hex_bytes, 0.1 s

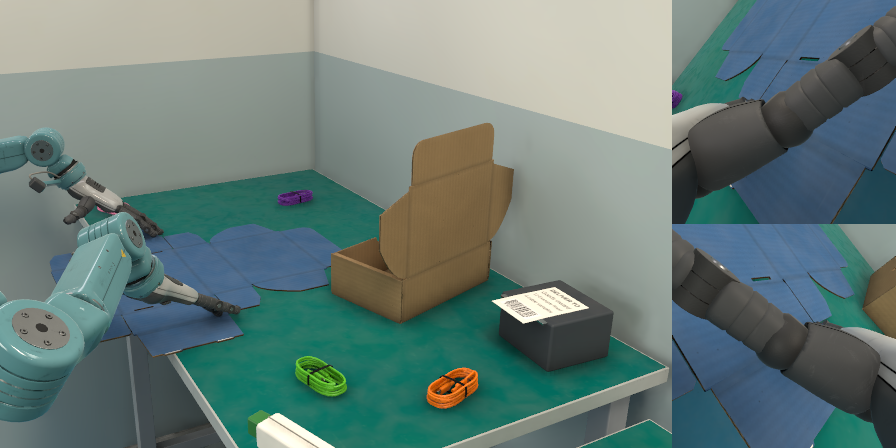R -246 583 1023, -4 100 -5, 67 7 74, 96, tips 122 1 31, 27 145 94, 5 163 88. L -465 582 1444, -4 100 0, -99 -4 -13, 96, tips 122 -1 31, 27 -144 96, 3 -154 101. Base. Camera 1374, 0 35 94, 100 0 0

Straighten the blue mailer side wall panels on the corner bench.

7D17E18017FE8028290008008008007FA7CA82A7FE7EA82381F7AF7FD8017FC8340008008008008008008008008008007F97FC823
